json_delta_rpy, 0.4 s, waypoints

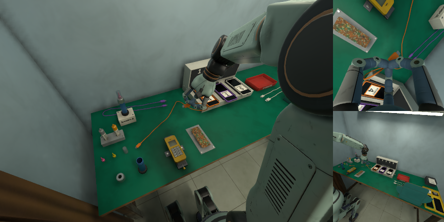R 415 -86 129, 12 30 -95, 97 15 17, 0, tips 0 -8 132, 5 4 131, -8 5 133. Base. Camera 65 180 558, 62 -26 -74, -39 -92 0

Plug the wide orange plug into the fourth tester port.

{"arm": {"position": {"x": 26.3, "y": -111.1, "z": 6.5}, "rotation": {"roll": 3.3, "pitch": -2.0, "yaw": -27.5}, "thumb": {"thumb_x": 0.0, "thumb_y": 8.0, "thumb_z": -5.1}, "index": {"index_x": -7.9, "index_y": -4.9, "index_z": -6.2}, "middle": {"middle_x": 9.8, "middle_y": -5.9, "middle_z": -7.3}}, "base": {"forward": 0.0, "left": -0.1, "turn_left": 0.0}}
